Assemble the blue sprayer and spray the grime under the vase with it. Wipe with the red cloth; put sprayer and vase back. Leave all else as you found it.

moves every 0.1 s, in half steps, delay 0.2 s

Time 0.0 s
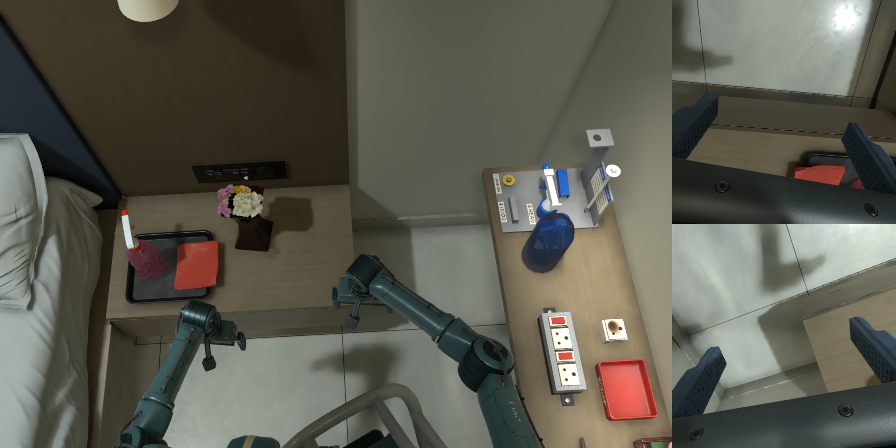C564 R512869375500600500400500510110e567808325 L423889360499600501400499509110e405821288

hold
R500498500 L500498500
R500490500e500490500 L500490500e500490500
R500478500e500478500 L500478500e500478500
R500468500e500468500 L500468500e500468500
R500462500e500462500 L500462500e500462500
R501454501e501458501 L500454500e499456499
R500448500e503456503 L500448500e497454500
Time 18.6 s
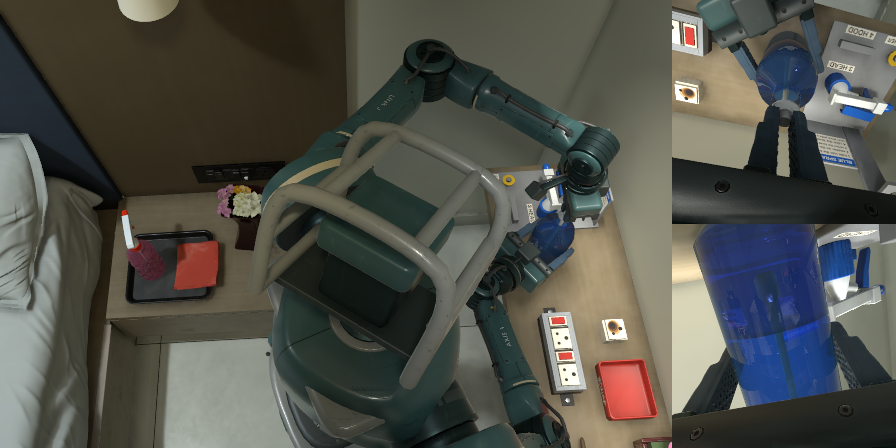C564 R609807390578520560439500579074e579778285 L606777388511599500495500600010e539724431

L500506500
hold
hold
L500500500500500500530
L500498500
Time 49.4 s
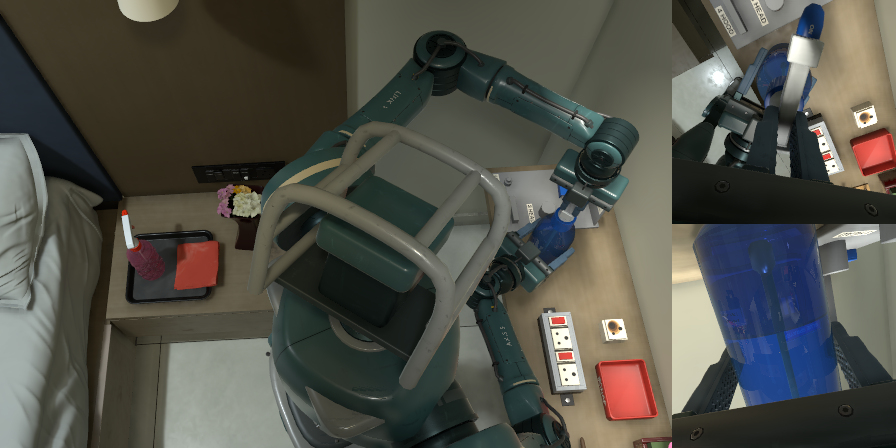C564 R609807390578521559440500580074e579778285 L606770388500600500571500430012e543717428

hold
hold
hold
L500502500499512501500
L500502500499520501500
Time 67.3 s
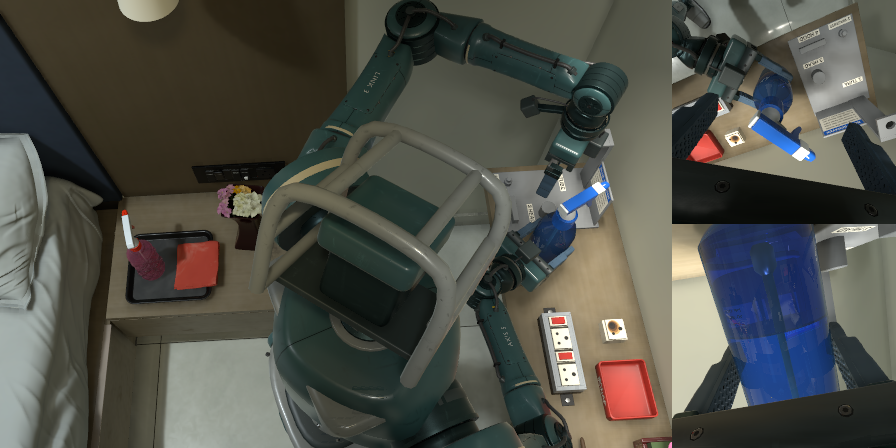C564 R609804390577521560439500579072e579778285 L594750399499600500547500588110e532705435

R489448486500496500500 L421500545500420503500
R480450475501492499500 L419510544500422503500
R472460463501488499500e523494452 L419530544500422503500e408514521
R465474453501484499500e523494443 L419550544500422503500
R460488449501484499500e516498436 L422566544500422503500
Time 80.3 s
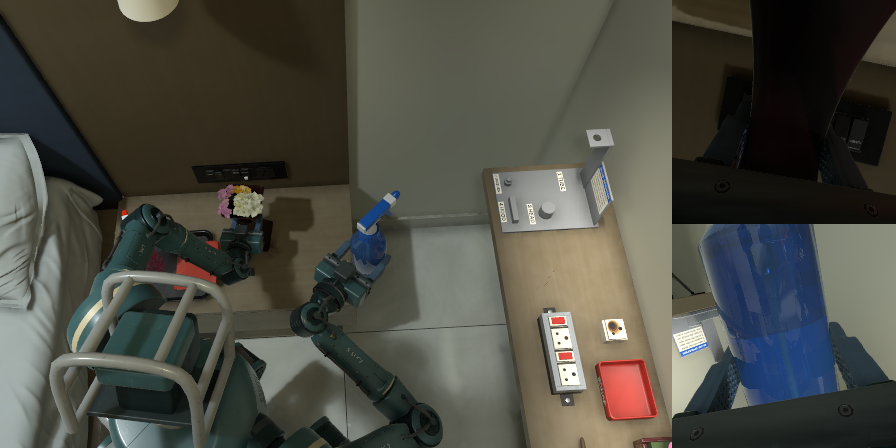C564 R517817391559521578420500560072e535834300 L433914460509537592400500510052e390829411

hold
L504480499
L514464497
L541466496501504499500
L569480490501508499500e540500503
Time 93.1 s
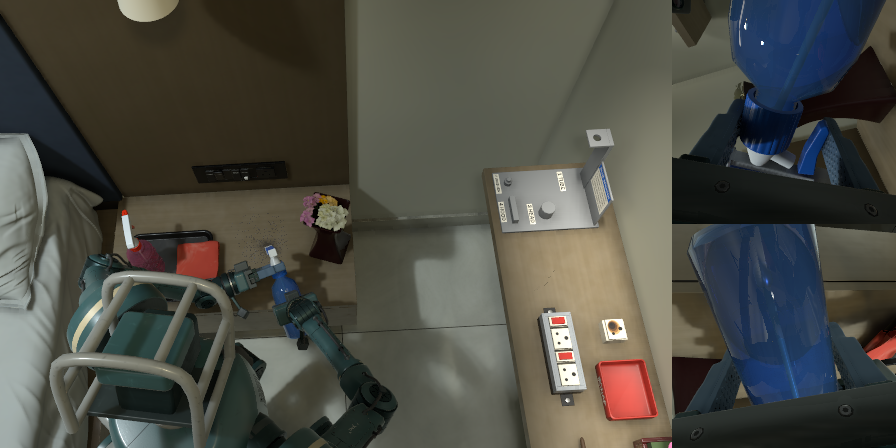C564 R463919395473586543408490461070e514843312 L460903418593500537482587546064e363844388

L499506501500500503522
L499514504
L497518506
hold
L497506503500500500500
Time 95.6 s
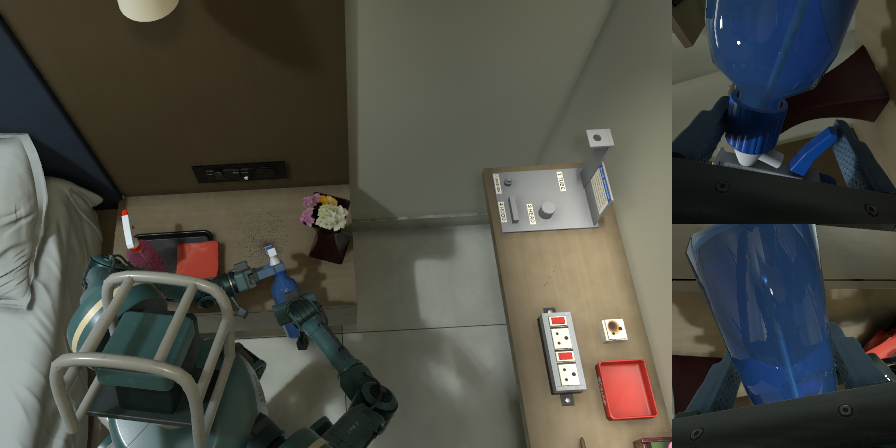C564 R463918395473586543408491461070e515843312 L459905419593500536482587546086e365845388

hold
L500492497500500500471
L501486493
L503490494
L501496499
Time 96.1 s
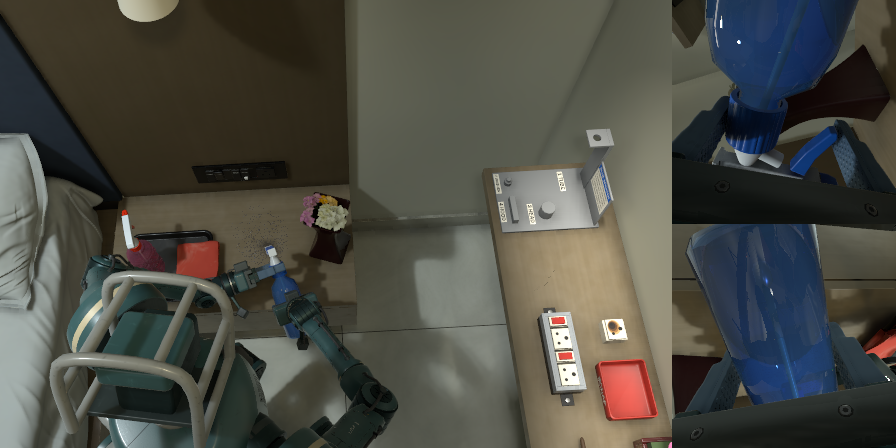C564 R463919395473586544408491461070e515843312 L459905419593500536482587546082e364845388

hold
hold
hold
L499502501500500500492
hold
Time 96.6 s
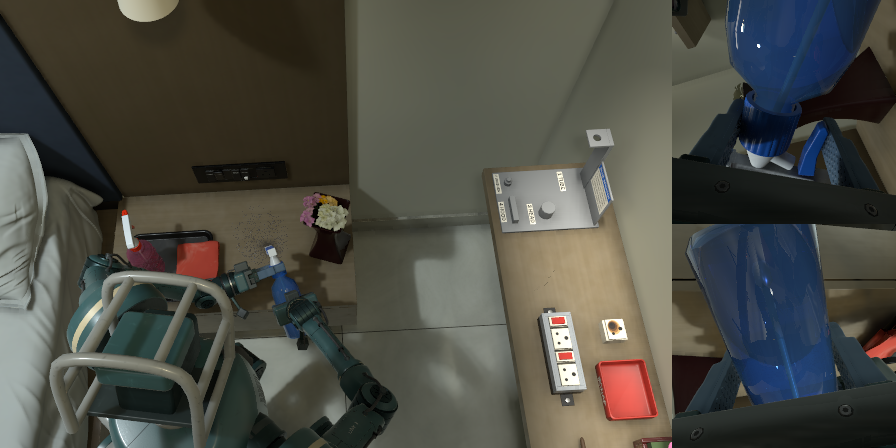C564 R463919395473586543408491461070e515844312 L460903418593500536482587546064e363844388

hold
L499508504501500501526
L497514508
L497514508
L500508503
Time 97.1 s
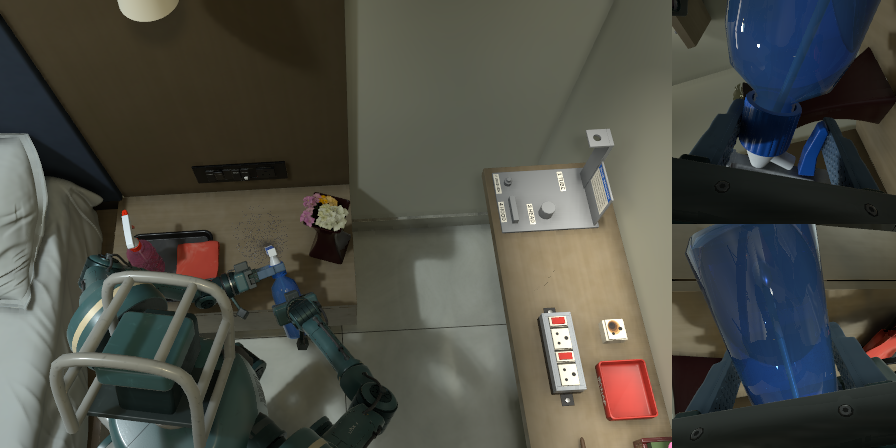C564 R463919395473586543408491461070e514843312 L459904418593500536482587546068e363845388

L496504501
L490502499
L462500487
L432498475
L418496466e450472496
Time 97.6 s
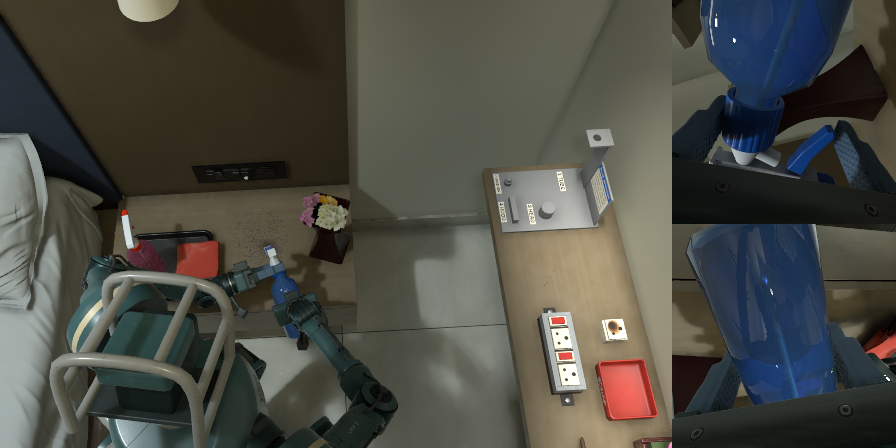C564 R463919395473586543409491460070e515843312 L458906419593500536482587546091e364845387

R501492496500502500500 L424496469496500501500e456470499
R510464476504508499500 L459508493477502508500e472466514
R521432453511514497500 L497518517456504518500
R528416446516518496500e559500429 L511522528448504524500
R528412449517518497500 L504522530445500527500
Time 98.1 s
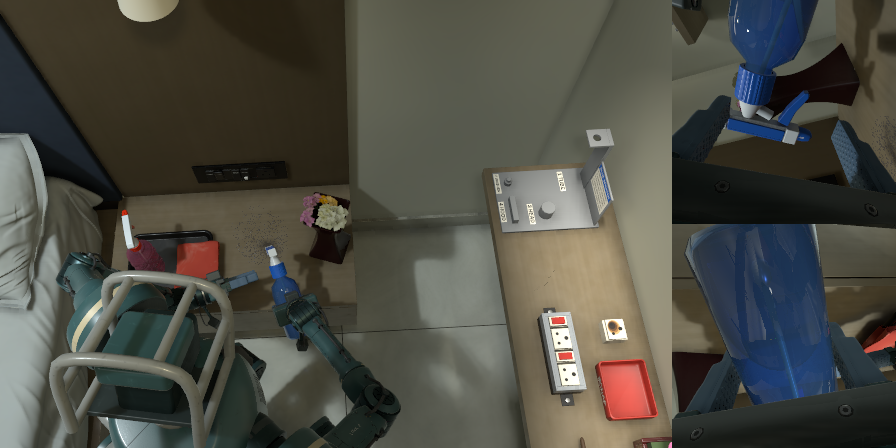C564 R464915393474585545407492463070e518844309 L441906413593506535479589540090e353838387

R533410456517520497500 L494522528446494528500
R538406465518524496500 L484522527449488531500
R544404479521526496500 L475522525451484533500
R549402493523528494500e518496467 L467520527452480531500
R554404506524530493500e513494482 L459520527453476533500
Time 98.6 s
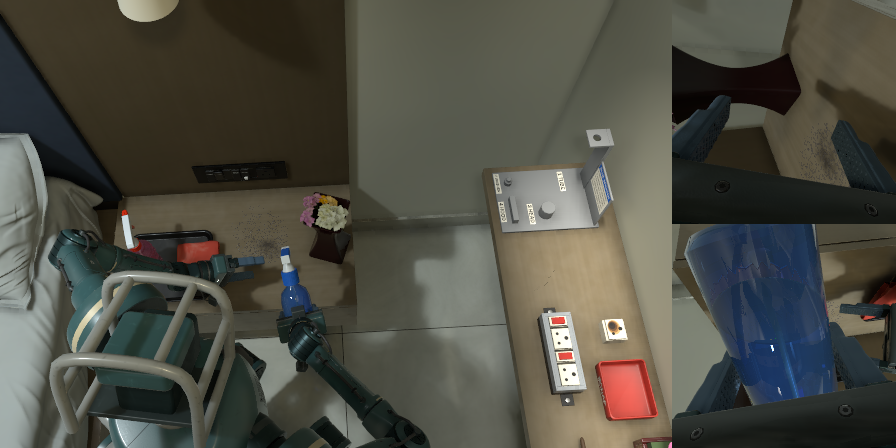C564 R473889380489576564402500482070e531844289 L440913421584548525454588487090e351825398

R555406513524530493500e508496492 L453518524456472533500
R548424514521524496500e504496496 L458514520467474527500e482494487
R535442513516518496500 L463510511476480521500e477506477
R530452510513516496500 L465508513482482518500e484506482
R530450510514516497500 L466506511482480518500
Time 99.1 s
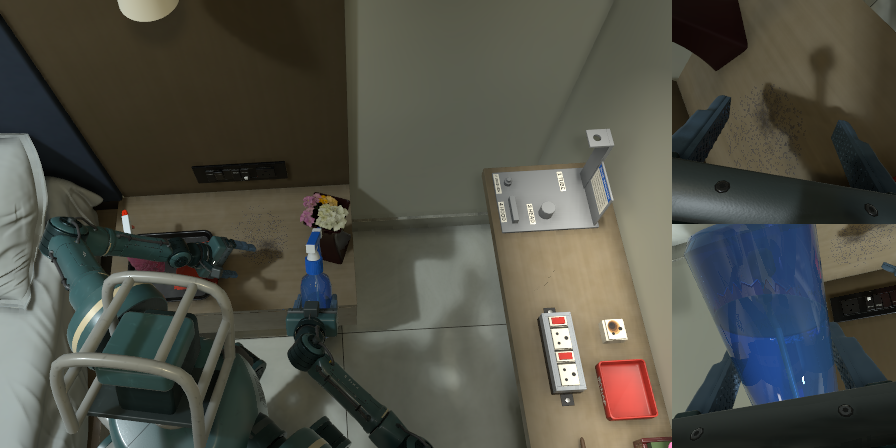C564 R486867382508563578400506506070e533843286 L430917427565574518443563448090e349820399

R538436513517520497500 L452508514477472525500
R550416516521526496500 L434508518472462534500
R557404517524530493500e501492524 L422504518472454537500
R561404516525532491500e504488530 L418500514475450537500
R558404516527530493500e501488533 L414498507476448538500
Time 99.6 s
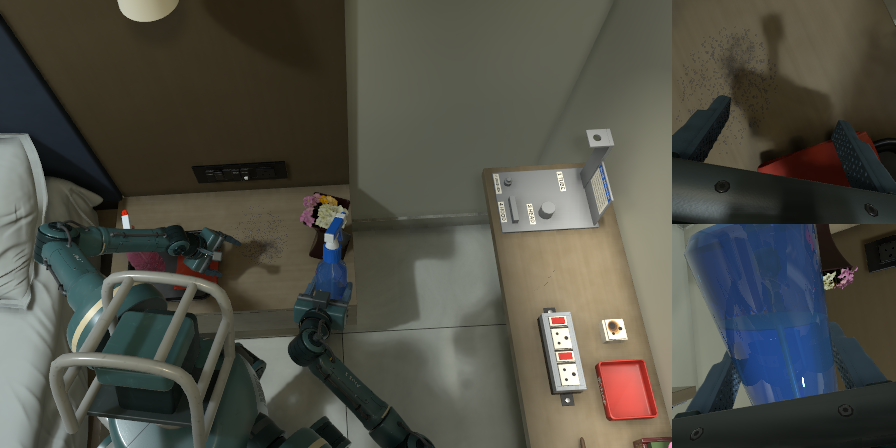C564 R496851385525550583403507525070e533842288 L418919430542590513448536423090e346819396

R558402516525530494500e500486534 L411492504480446540500
R559402514525530494500e499482538 L411486499483444540500
R555408513524530493500e499482538 L415482497486446540500
R535442507516520496500e497488525 L445488496492464525500
R513478501e500494508 L479496499
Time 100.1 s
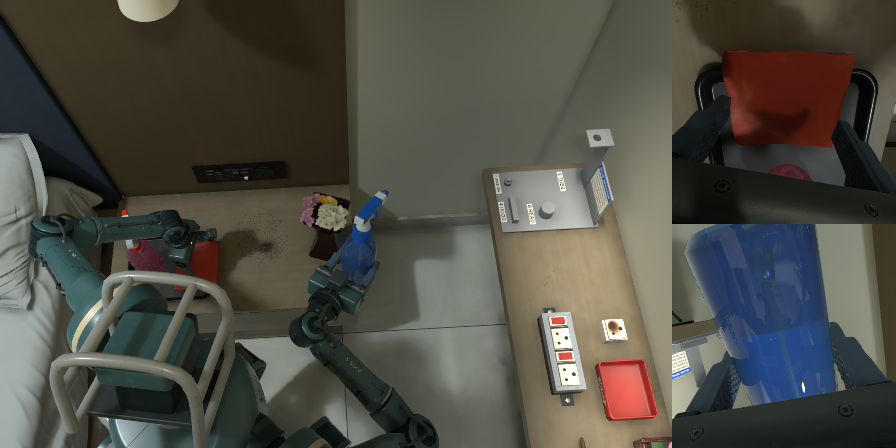C564 R512825390552528581415502553070e533838297 L394918432503600504486505401090e345815398

L496500499500498503500
hold
hold
hold
hold
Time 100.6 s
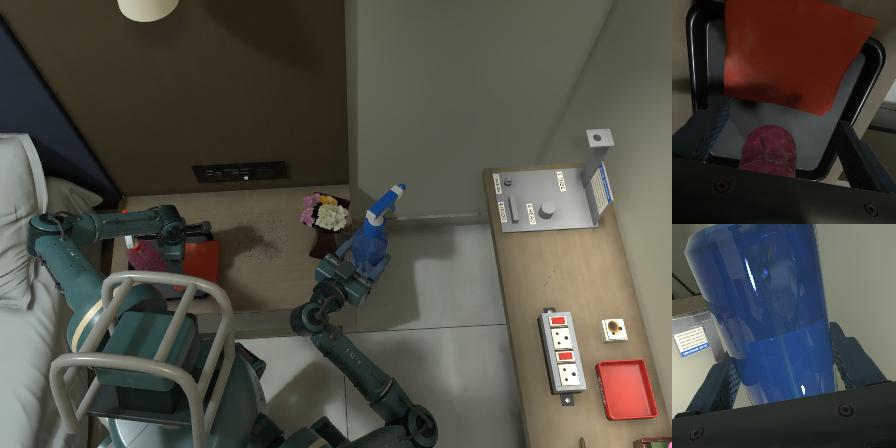C564 R517817391559521578420500560070e533837300 L387916431491600500502500400090e344814398

L499532501500502500480
L497562503
L496572501
R500498500501500499500 L497562503
L499550501
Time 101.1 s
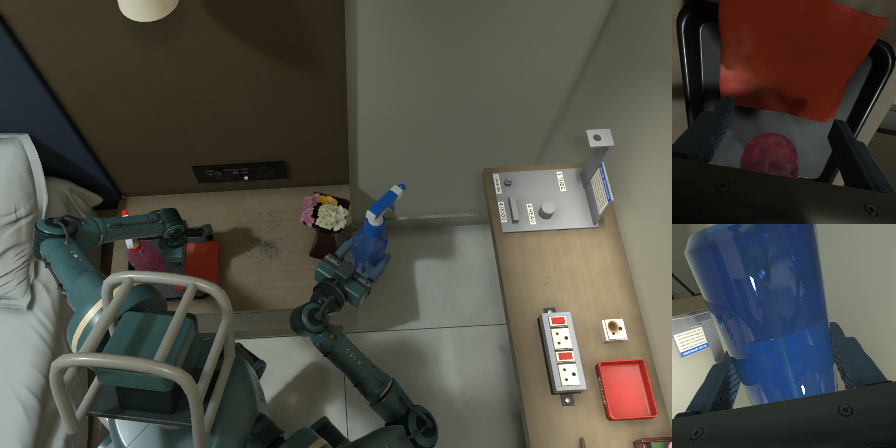C564 R517817391559521578420500560070e533837300 L387923432491600500501500400079e347819397

L500538500
L500528500
L500524500
L499514499
L499512499
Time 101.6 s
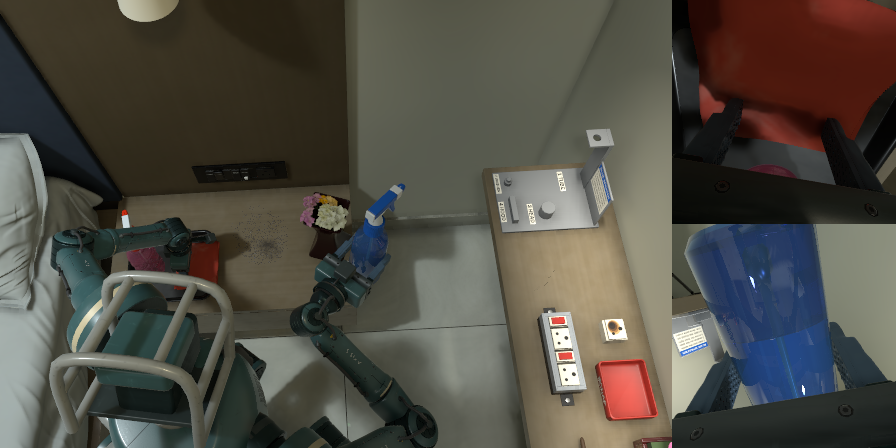C564 R517817391559521578420500560070e533837300 L386936432491600500501500400070e352828395

hold
R499498501
L499512499500500500490
R499498501 L499512499500500500490
L499512496497500500490
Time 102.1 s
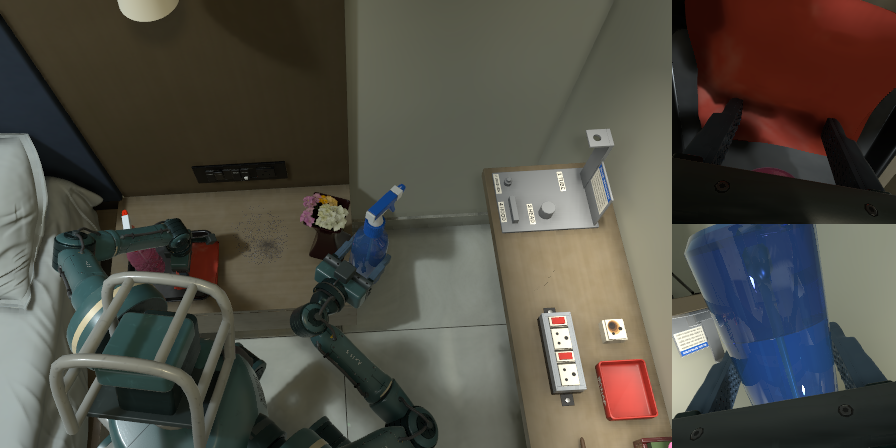C564 R517817391559521578420500560070e533837300 L386936432491600500501501400070e352829395

L499512496497500500490
L500512494499500501490
L499512493499500501490
L499512493497500500490
L499512493497500500490
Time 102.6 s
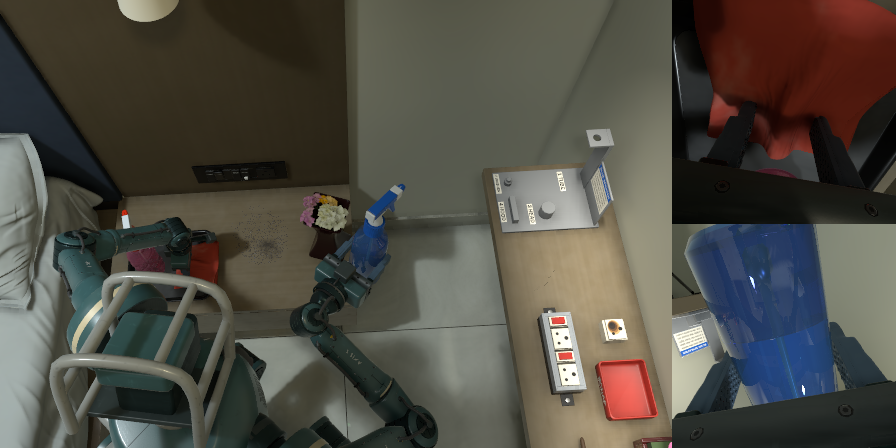C564 R517817391559521578420500560070e533837300 L386936433491600501501501400048e353829395

L499512493499500501490
L499512493499500501490
L499512493497500500490
L499512493497500500490
L499512493500500500490
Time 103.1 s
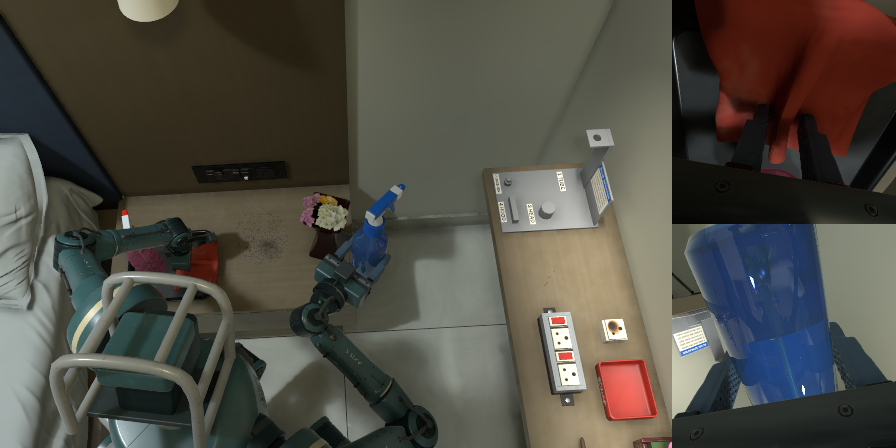C564 R517817391559521578420500560070e533837300 L386936433491600501502501400026e353829395

L499512493500500500491
L499512493497500500493
L499512493497500500494
L499512493499500501495
L499512493499500501495
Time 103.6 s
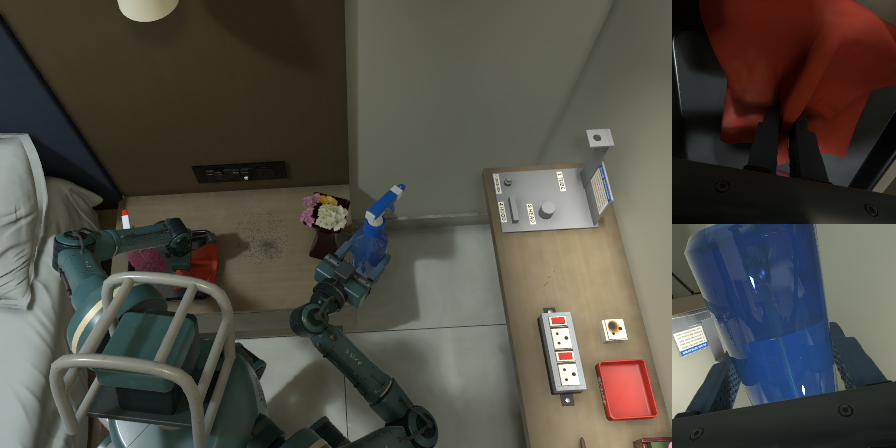C564 R517817391559521578420500560070e533837300 L386936433492600501502501400011e352829395

L499512493497500500495
hold
hold
L504480493
L513448496499502501500
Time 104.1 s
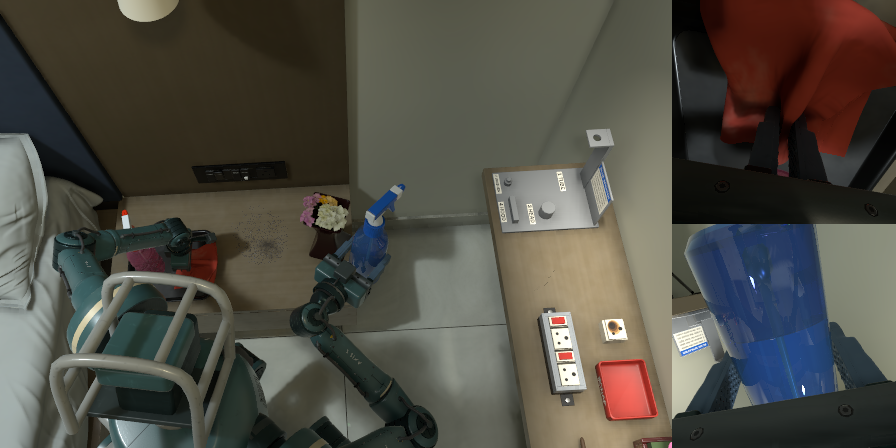C564 R517817391559521578420500560070e533837300 L386936433492600501502501400010e352829395

L527432501504508499500
L538434504507518496500
L548460506513530493500
L557488508518538490500e506500506
L562504506520542489500e510508504
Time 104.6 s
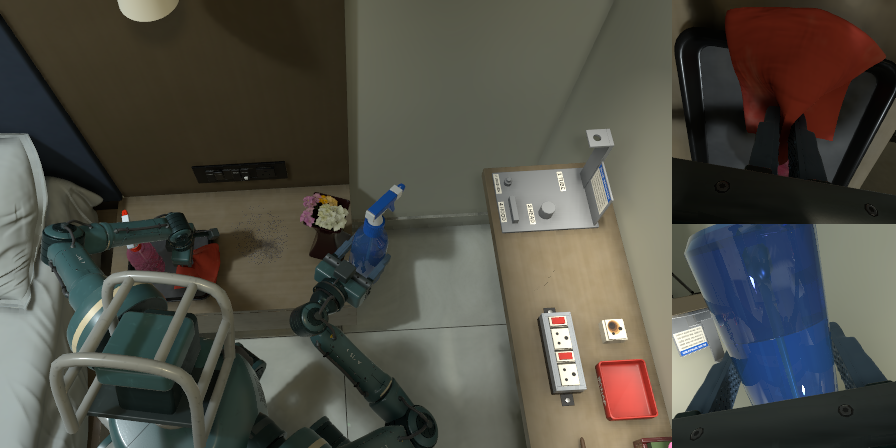C564 R517817391559521578420500560070e533837300 L393922433494600506493505400010e348821397

L562504508521544490500
L561504507523544489500
L561504507523544489500
L562506506523544489500
L561508507521542490500
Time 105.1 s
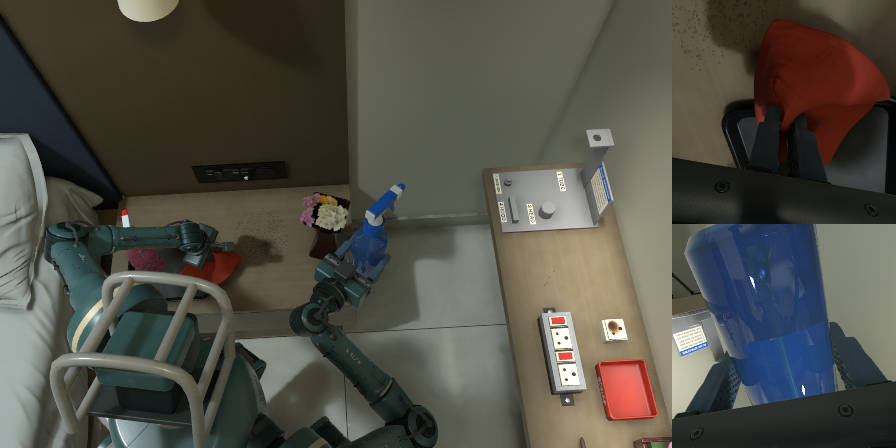C564 R517817391559521578420500560070e533837300 L408923435507597523460524411009e350824398

L558522504520538492500
L554534506517534492500
L544540504514528492500
L534538503511520494500
L528540500510518496500
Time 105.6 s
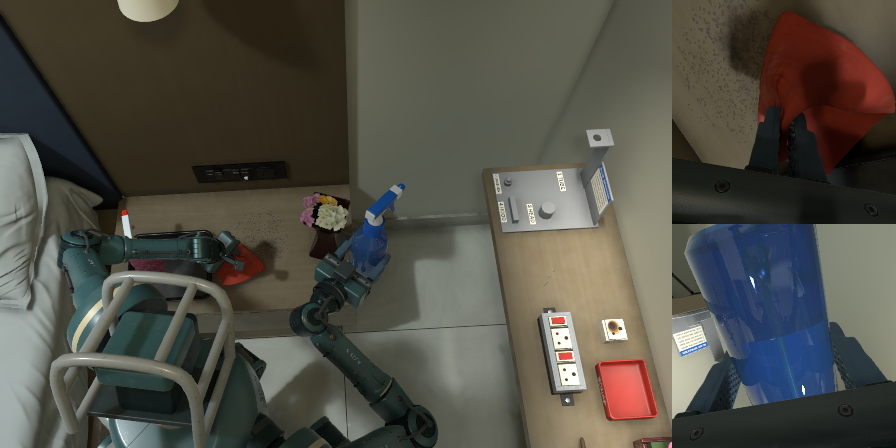C564 R517817391559521578420500560070e533837300 L424928437525591534435542437009e355831396

L527536501508516497500
L517522500506510497500
hold
hold
hold
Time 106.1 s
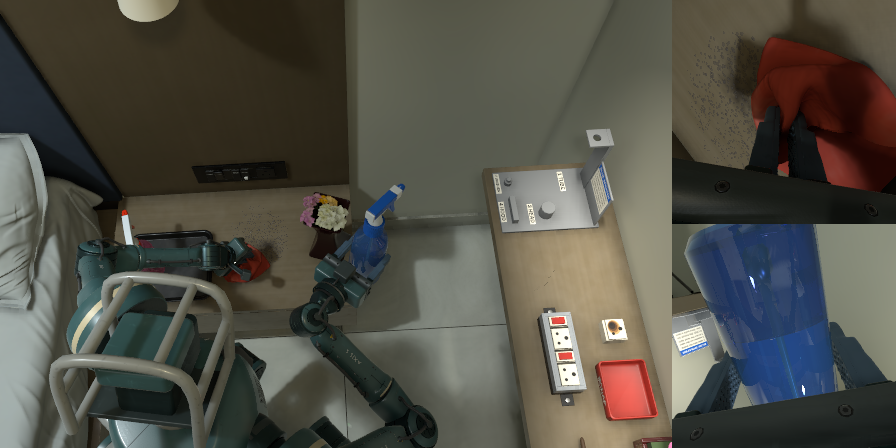C564 R517817391559520578420500560070e533837300 L431935438534586537428549451009e361838394

L518514496
L540512497
L566512499
L583512504e568526508
L586512510e578522510
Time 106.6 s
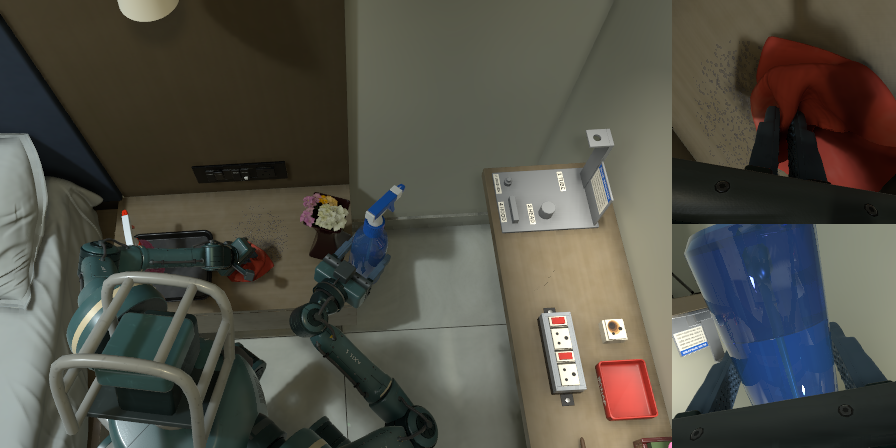C564 R517817391559521578420500560070e533837300 L435935438534586537428550451009e364840394

L575512516e574518508
L545512517
L511512520
L469512520
L432512520
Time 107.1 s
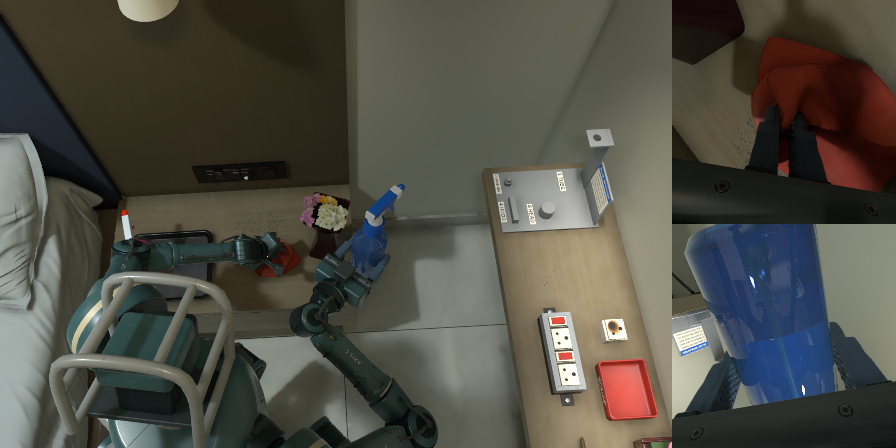C564 R517817391559521578420500560070e533837300 L454935442534586537428550451009e380844397

L408514513
L401512506
L415512500
L442514496
L482512496
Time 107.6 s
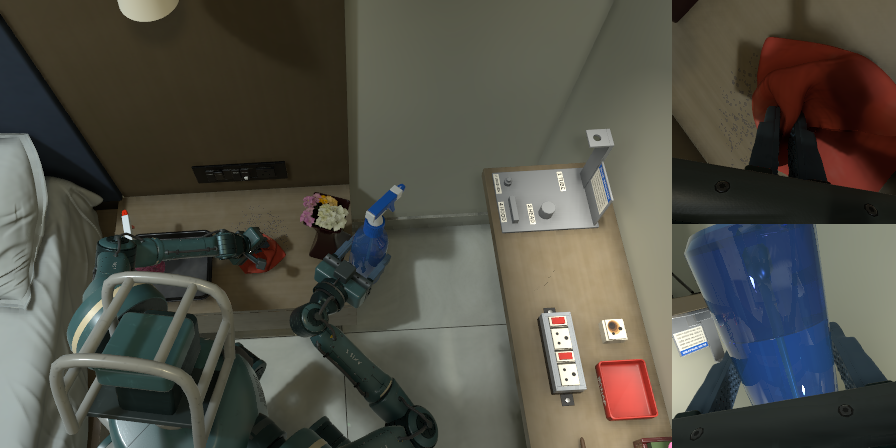C564 R517817391559521578420500560070e533837300 L439935446536586537429551451009e370840397

L516512496
L554512500
L583512504e571522508
L586512510
L576512514
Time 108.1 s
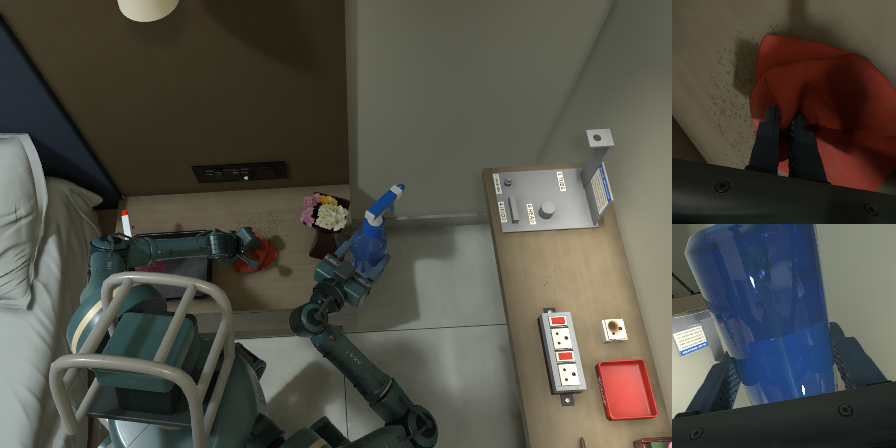C564 R517817391559521578420500560070e533837300 L438935446534586537428550451009e370840397

L545512517
L511512520
L469512520
L434512518
L408512513
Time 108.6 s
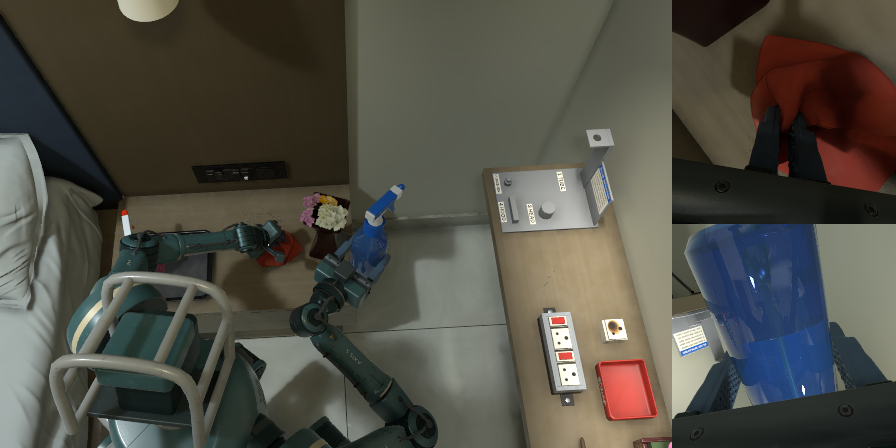C564 R517817391559521578420500560070e533837300 L454935451535586537428550451009e384842400

L401512506
L417512499
L441512494
L480514494
L517512497
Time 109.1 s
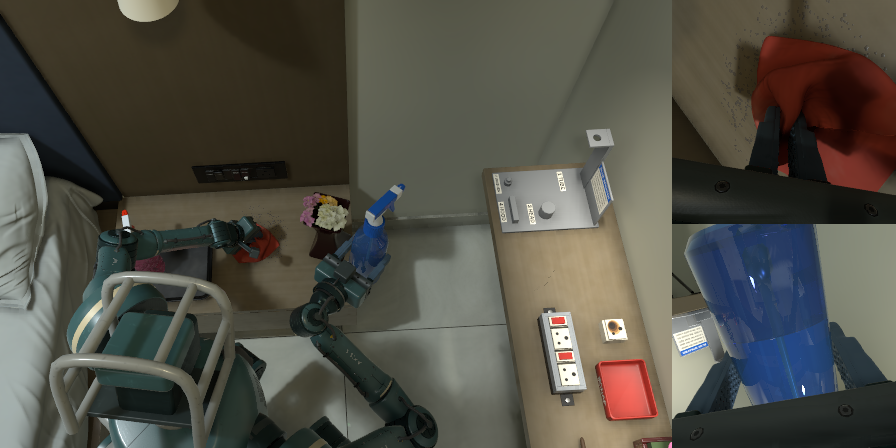C564 R517817391559521578420500560070e533837300 L435935454536586537429551452009e371837400

L555512499e550514507
L583512504
L588512508
L576512514
L547512516
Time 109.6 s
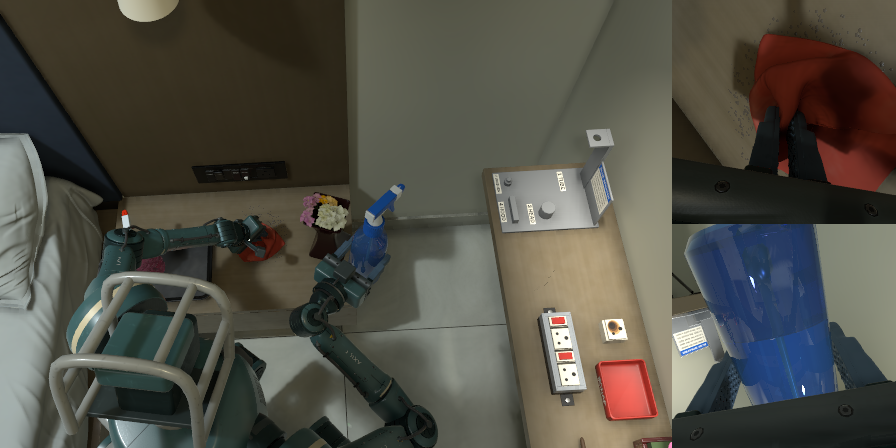C564 R517817391559521578420500560070e533837300 L442935455534586537428550451009e378839401

L511512517
L469512517
L434512518
L408512513
L402514504
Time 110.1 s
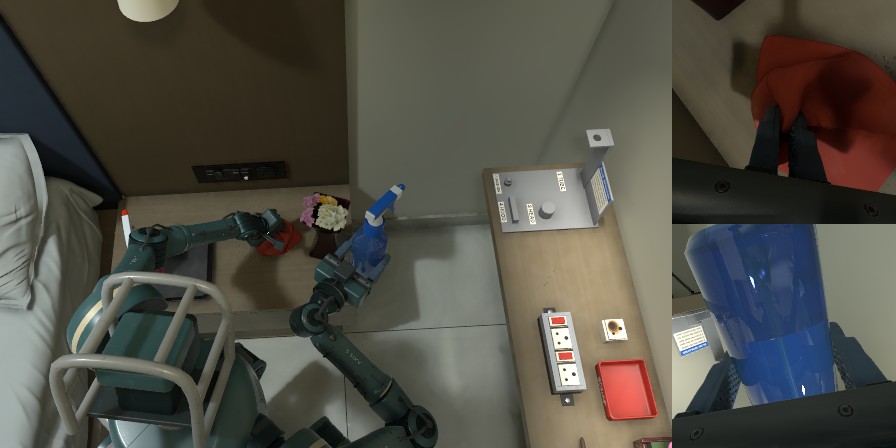C564 R517817391559521578420500560070e533837300 L450935461535586537429550451009e386839402

L418512497
L441512492
L480514483497500503500
L518514473e508506497
L557512472
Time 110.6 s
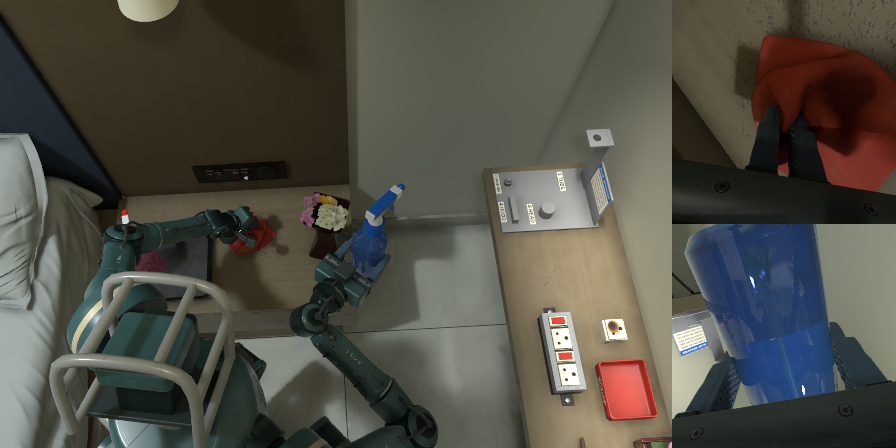C564 R517817391559521578420500560070e533837300 L433935462535586538429551451009e375836402

L583512473
L589512479
L578512484
L548512489
L513512490
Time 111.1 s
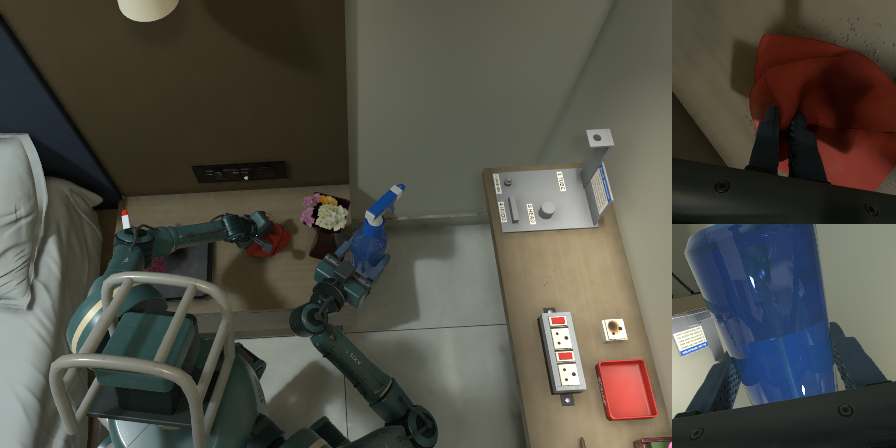C564 R517817391559521578420500560070e533837300 L449935458534586537428549451009e386841401

L472512489
L439512487
L409512483
L402512476
L419512470
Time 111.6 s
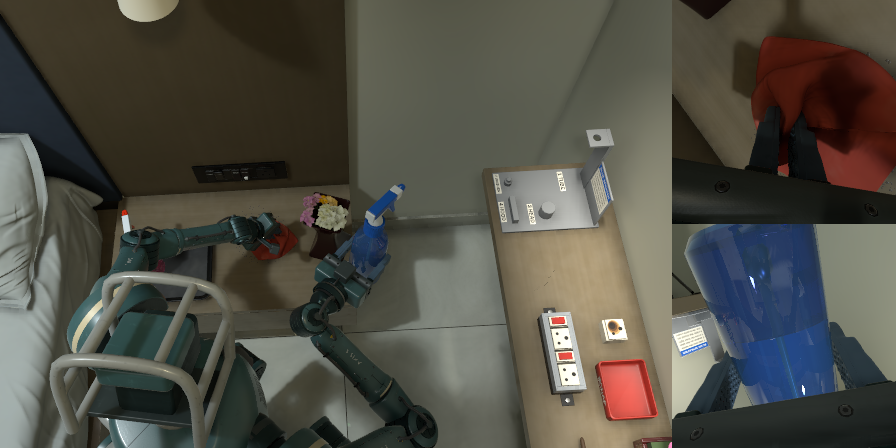C564 R517817391559521578420500560070e533837300 L446935456535586537429550451009e378840400

L443512469
L482512467e482502490
L518512467e506512492
L558512467e534524491
L583512473e555530493
